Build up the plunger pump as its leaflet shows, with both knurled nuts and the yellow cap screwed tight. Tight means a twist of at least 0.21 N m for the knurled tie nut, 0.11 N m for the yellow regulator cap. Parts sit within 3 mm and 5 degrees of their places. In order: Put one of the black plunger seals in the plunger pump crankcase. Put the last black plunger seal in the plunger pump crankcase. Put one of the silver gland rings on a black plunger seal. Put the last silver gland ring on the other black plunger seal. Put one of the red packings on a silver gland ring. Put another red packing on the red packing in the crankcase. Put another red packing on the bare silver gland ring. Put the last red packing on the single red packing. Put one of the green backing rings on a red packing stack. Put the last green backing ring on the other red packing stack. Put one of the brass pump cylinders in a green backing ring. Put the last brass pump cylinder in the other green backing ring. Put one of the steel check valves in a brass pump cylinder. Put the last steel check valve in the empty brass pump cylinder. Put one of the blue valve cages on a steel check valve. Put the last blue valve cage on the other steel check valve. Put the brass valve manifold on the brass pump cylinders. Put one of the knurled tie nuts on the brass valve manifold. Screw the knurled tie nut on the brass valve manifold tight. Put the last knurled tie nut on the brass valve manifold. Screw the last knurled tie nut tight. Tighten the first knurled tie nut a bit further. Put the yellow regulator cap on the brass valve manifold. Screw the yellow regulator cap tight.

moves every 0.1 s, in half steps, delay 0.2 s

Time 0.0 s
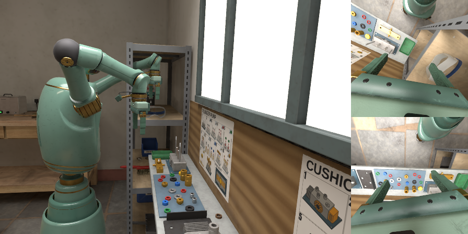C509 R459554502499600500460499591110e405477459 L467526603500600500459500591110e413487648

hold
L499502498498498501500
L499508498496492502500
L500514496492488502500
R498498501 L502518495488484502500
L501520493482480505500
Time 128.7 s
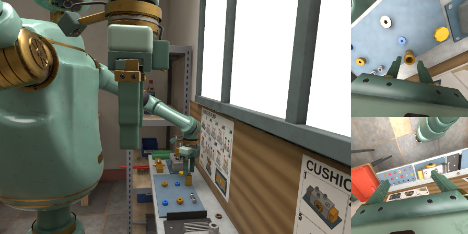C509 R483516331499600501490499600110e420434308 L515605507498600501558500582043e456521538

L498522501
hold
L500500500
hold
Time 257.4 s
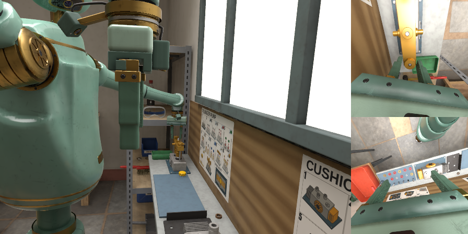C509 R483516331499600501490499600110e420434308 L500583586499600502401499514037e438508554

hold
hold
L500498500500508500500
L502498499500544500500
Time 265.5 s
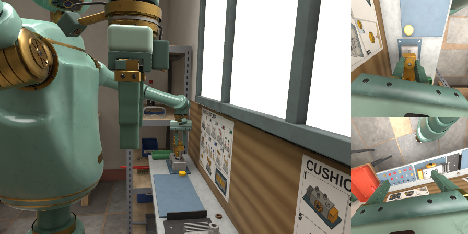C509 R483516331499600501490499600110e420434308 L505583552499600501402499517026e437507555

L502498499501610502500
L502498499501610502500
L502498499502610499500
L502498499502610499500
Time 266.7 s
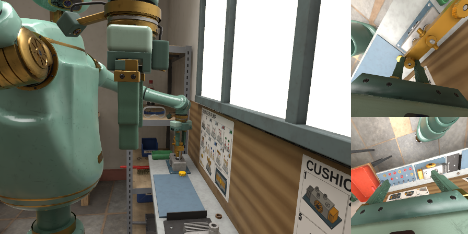C509 R483516331499600501490499600110e420434308 L506583552499600501586501550026e436510554

L503498501500612500500
L503498501500610500500
L503498501502610499500
L502498499502586499500
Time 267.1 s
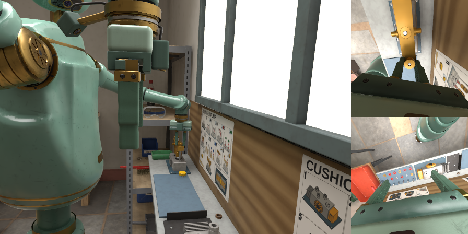C509 R483516331499600501490499599110e420434308 L505583552499600501596501471028e436512554

L501500497500542500500
hold
hold
hold
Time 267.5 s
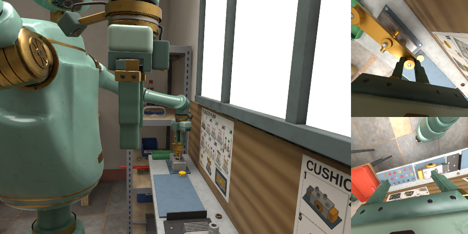C509 R483516331499600501490499600110e420434308 L506583552499600502564502423027e436513554

hold
L502500499500502500522
hold
hold
L497498499
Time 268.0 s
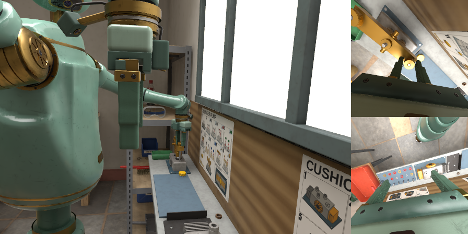C509 R483516331499600501490499600110e420434308 L506583552499600501563502422047e436513554

L497486499
L497466499
L493458492500490500500
L485466476500470500500e486476512
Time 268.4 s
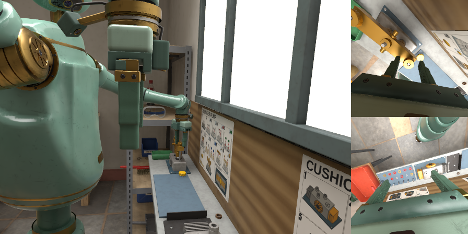C509 R483516331499600501490499600110e420434308 L506582552499600501563502422049e436512554

L485488465500448500500e495484507
L494512460498428501500
L506530460498416501500
L513536466500412500500
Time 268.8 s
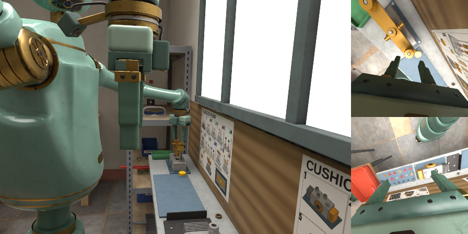C509 R483517331499600501490499600110e420434308 L504576547500600502578502438049e434508556

L514538472499412498500
L514540475499412498500
L513542477500412500500
L512544480500412500500
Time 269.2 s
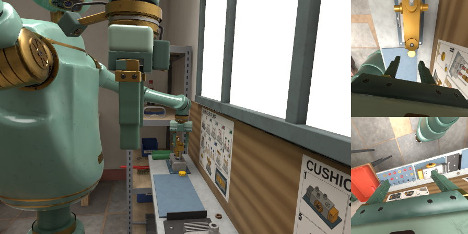C509 R484516331499600501490499600110e420434308 L506583540499600501600501498049e438512554

L509550484499414498500
L508556489499416498500
L503554494500436500500
L502544495500466500500
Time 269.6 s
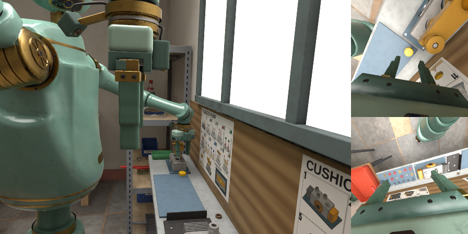C509 R484517331499600501490499600110e420434308 L508594535499600501580500560049e442517550

L501530497501488497500
hold
L498500501500500500500
L498498501
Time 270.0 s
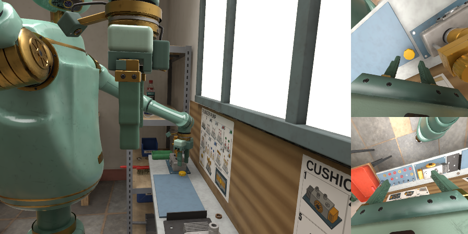C509 R484516331499600501490499600110e420434308 L509604534499600501558500582049e444521547

hold
hold
L498514501
L496530500
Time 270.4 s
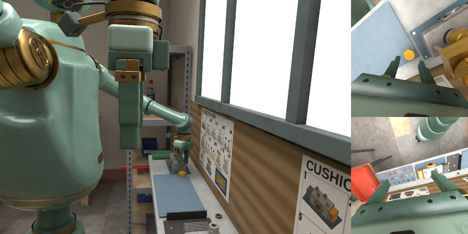C509 R484516331499600501490499600110e420434308 L509604534499600501557500582049e444521547

L497542499
L500548500
L500544500
L499532498
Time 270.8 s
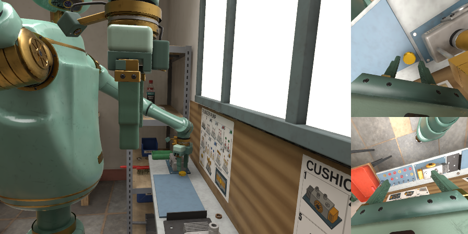C509 R483516331499600501490499600110e420434308 L508611534499600501558500582049e444524545

L500516500
hold
hold
hold
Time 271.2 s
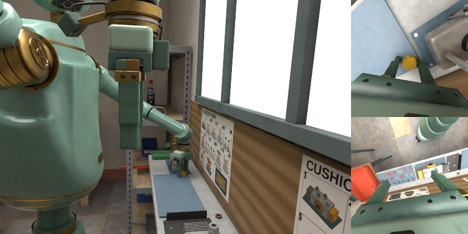C509 R483516331499600501490499600110e420434308 L508617534499600501558500582049e446528542

hold
L498500501500500500460
L500500500500500500460
L500498500500500500460
L500498500500500500490
L498486501500500500490
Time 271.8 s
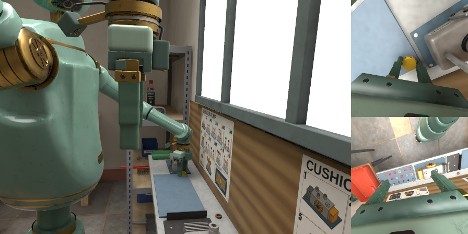C509 R483516331499600501490499600110e420434308 L508617534499600501558500582036e446528542

L497466499500500500490
L500440500
L500418500500498500500
L496404502500484500500
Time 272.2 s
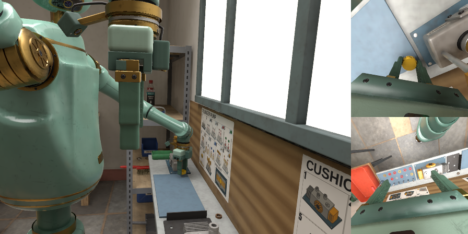C509 R484517331499600501490499600110e420434308 L508614534499600501558500582036e445526543

L497396506500460500500e488444532
L497400511498438501500
L498410513498422501500
L496418514498414501500
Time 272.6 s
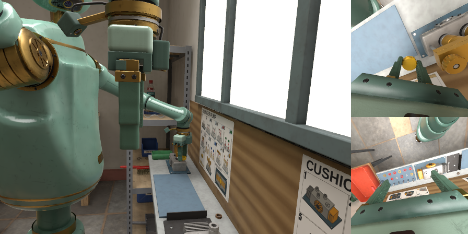C509 R483516331499600501490499600110e420434308 L508594535500600502545498589036e441516550

L496422518498412501500
L495424521500412500500
L494424523500410500500
L495424528500412500500
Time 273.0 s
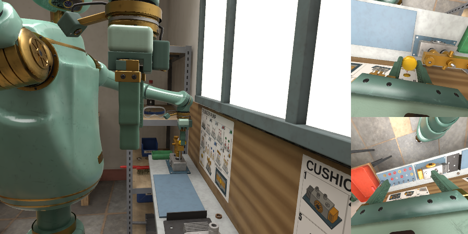C509 R483517331499600501490499600110e420434308 L508575538500600501485499599036e439507554

L494426531498412501500
L492430536498412501500
L491434543500412500500
L491442550500412500500
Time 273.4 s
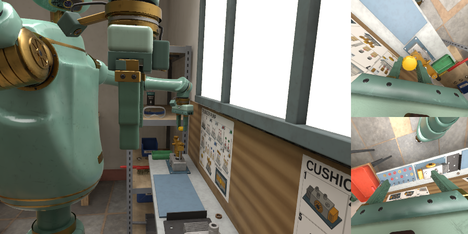C509 R483517331499600501490499600110e420434308 L507559544499600501427499568036e436500557

L490452558500412500500
L489476565500412500500
L489508567502412499500
L489544560502420499500
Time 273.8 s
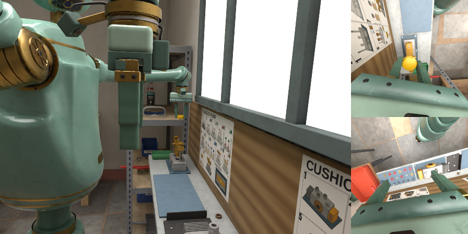C509 R483516331499600501490499600110e420434308 L505546555499600501400499508036e433494558

L493576547502436499500
L496580527501460497500
L499564512501482497500
L501546502
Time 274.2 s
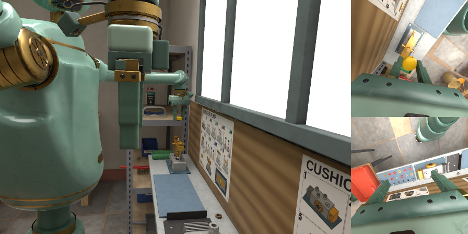C509 R483516331499600501490499600110e420434308 L503554567498600501413499451036e432495559

L501536497
L499532498
L500532500
L500530500
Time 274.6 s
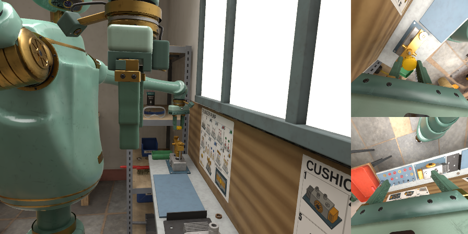C509 R483516331499600501490499600110e420434308 L503566569499600501417500444036e432499558

L499524498
L499516498
L500506500
hold
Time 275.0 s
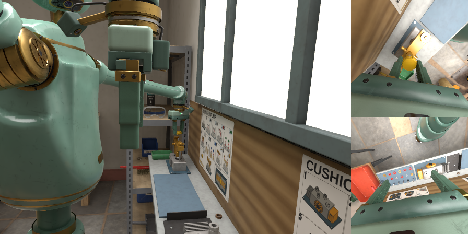C509 R484516331499600501490499600110e420434308 L503572569499600501417500444036e433501558

hold
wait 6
L499506498
L501512497
L502514499
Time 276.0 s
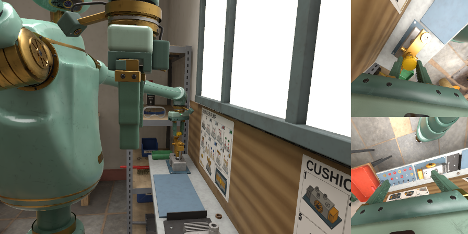C509 R483516331499600501490499600110e420434308 L503573569499600502417500444036e433501558

L502512499
L499512498
L499512498
hold
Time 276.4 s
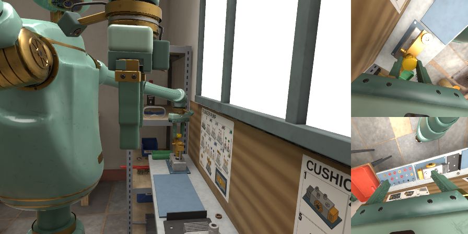C509 R484516331499600501490499600110e420434308 L503577569499600502417500444036e434503557

hold
hold
L498502501
L500506500
L500506500
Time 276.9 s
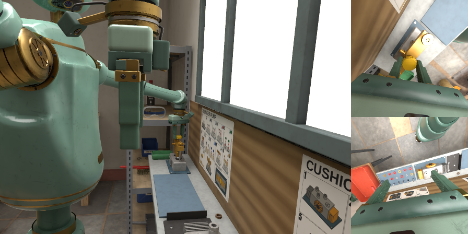C509 R483516331499600501490499600110e420434308 L503578569499600502417500444036e434503557

L498504501500506500500
L498502501502542499500
L498502501500582500500
L498502501500600500500e498498501
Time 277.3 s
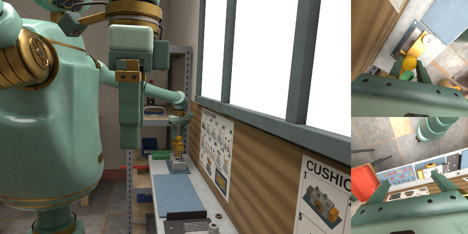C509 R484516331499600501490499600110e420434308 L503579569499600501416500446036e435504557

L498502501502602499500
L500502500503602501500
L500502500503602501500
L500502500503604501500
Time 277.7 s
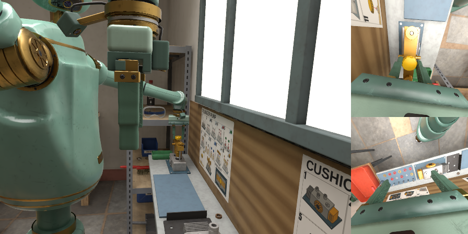C509 R483517331499600501490499600110e420434308 L503579569500600501401500510036e434504557

L501502502503604501500
L501502502503602501500
L501502502503602501500
L500502500503602501500
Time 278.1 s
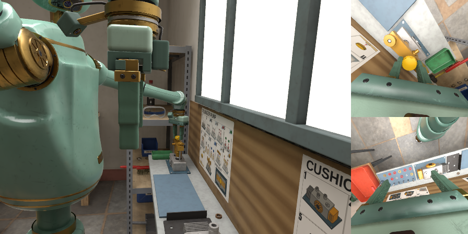C509 R483516331499600501490499599110e420434308 L503579569500600501444499583036e434505557

L502502499503602501500
L502502499503602501500
L502502499504602500500e504498500
L502502499504602500500
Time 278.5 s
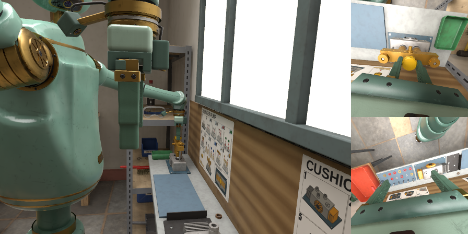C509 R483516331499600501490499600110e420434308 L502579569500600500507500600036e434506557

L502502499504604500500
L502502499504604500500
L502502499504602500500
L501502497504602498500
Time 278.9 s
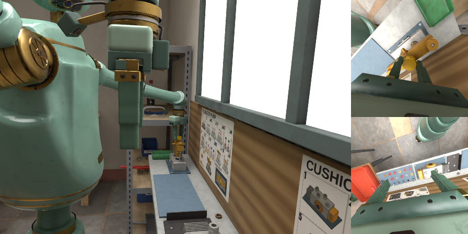C509 R483516331499600501490499600110e420434308 L503579569499600500575501566036e434506556

L501502497502604499500
L501502497502602499500
L501502497502602499500
L501502497502602499500
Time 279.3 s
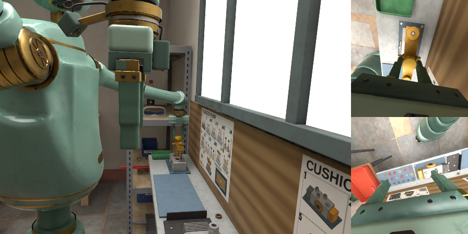C509 R484516331499600501490499600110e420434308 L503579569499600501600501495036e434508556

L501502497502596499500
L499502498502560499500
L499502498502522499500
hold
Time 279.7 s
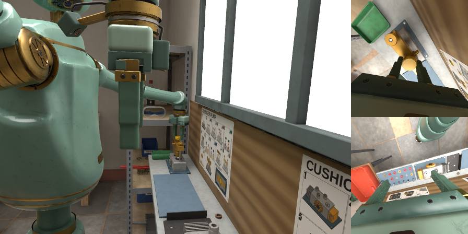C509 R483516331499600501490499600110e420434308 L503579569499600501570501429036e434509556

hold
hold
L499502498500456500511
L499502498500414500500e498492501
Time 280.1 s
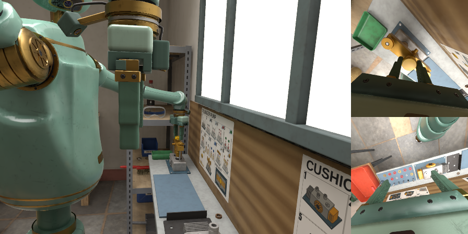C509 R483516331499600501490499600110e420434308 L503579569499600501563501422036e434509556

L499500498501398497500
L500498500499398498500
L500498500499398498500
L500498500500398500500
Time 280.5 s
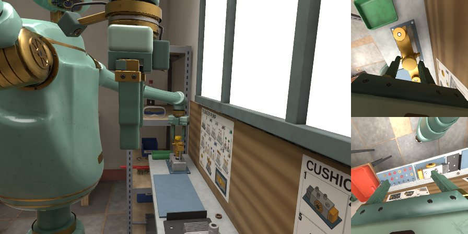C509 R483516331499600501490499600110e420434308 L503580569500600502596501472047e434508556

L499498498500400500500
L499500498497400499500
L500500500497398499500
L500500500499398498500e501490502
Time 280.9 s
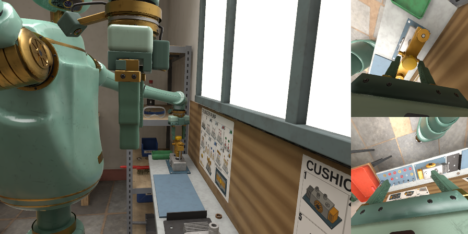C509 R483516331499600501490499600110e420434308 L503579569500600502589500546047e434508556

L499498498500400500500
L500498500498398501500
L500500500497398499500
L498500501499398498500
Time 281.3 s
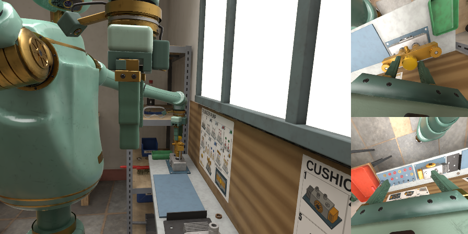C509 R483516331499600501490499600110e420434308 L503579569499600502531499595047e434506556

L498498501500398500500
L500498500500400500500
L499500498499398498500
L499500498499398498500
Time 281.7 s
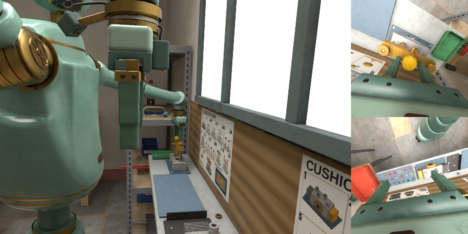C509 R483516331499600501490499600110e420434308 L503579569499600502456498590047e434506556

L500498500499398498500
L500498500499400498500
L498500501497398499500e505490502
L498500501497398499500
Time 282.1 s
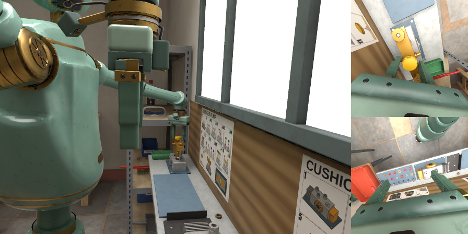C509 R483516331499600501490499600110e420434308 L503579569500600502406499534047e434505557

L500498500499398498500
L499498498500406500500
L498498501500442500500
L500500500500480500500
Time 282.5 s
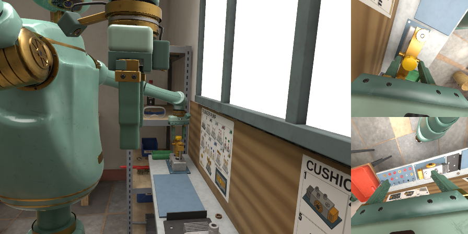C509 R483516331499600501490499600110e420434308 L503579569500600501409500459047e435503557

hold
hold
L500498500500544500460
L500498500500586500460
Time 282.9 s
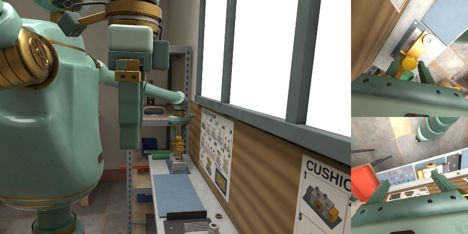C509 R483516331499600501490499600110e420434308 L503579569499600501417500444047e435503557

L498500501500602500460
L500500500503602501490
L500500500503602501490
L500500500501602502490
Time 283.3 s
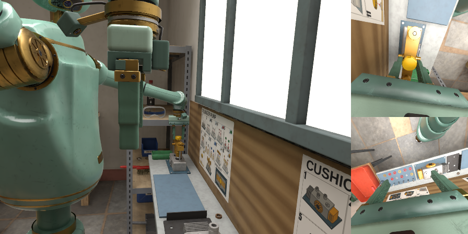C509 R483516331499600501490499600110e420434308 L503579569500600502401499511037e434504557

L500500500501602502500
L500500500501602502500
L500500500501602502500e502498499
L500500500503602501500
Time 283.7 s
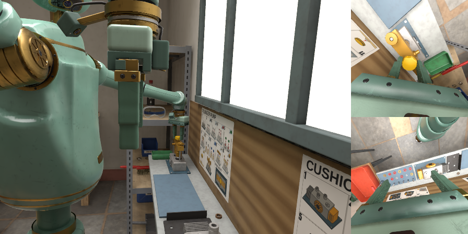C509 R483516331499600501490499599110e420434308 L503579569500600501429499571037e434505557

L502500499503600501500
L502500499504602503500
L502500499503602501500
L502500499504602500500
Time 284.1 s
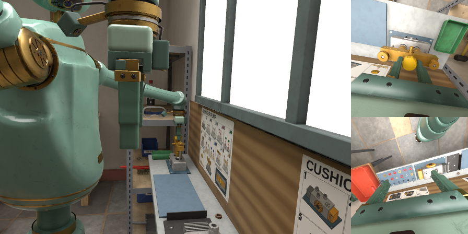C509 R483516331499600501490499599110e420434308 L503579569500600500498500600037e434505557

L502500499504602500500
L502500499504602500500
L502500499504602498500
L501500497502602499500
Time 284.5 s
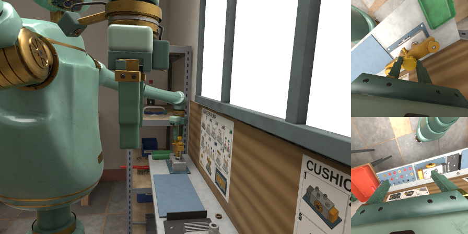C509 R483516331499600501490499600110e420434308 L503579569499600500568500573037e434507556

L501500497502602499500e498498501
L501500497502602499500
L501500497502602499500
L501500497502602499500
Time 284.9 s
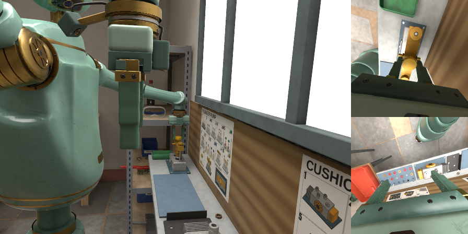C509 R483516331499600501490499600110e420434308 L503579569499600501600501504037e434508556

L501500497502602499500
L501500497502594499500
L499500498500558500500
L499500498500520500500
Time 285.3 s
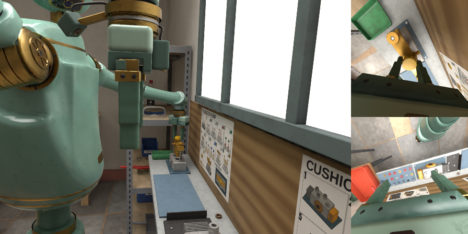C509 R483516331499600501490499600110e420434308 L503580569499600501575501434037e434508556

hold
hold
hold
L499500498500458500510
L499500498500414500500
